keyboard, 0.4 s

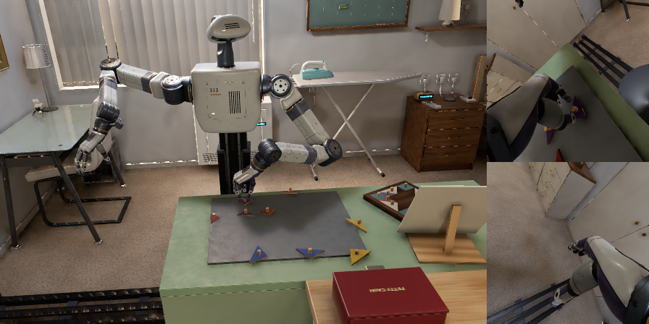R -619 663 1454, 0 100 0, -67 0 -74, 96, tips 15 -12 123, 21 106 124, 4 106 125, -13 107 122, -28 104 102. L -31 789 1405, 0 100 0, 100 0 -5, 12, tips 15 -28 125, 16 -67 125, 7 -44 75, -10 -41 66, -21 -39 60. Base. Camera 1684, -2 42 91, 100 4 0

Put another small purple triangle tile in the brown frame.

L> f9 x10 thumb 0 -5 0 index 0 5 0 middle 0 1 0 ring 0 1 0
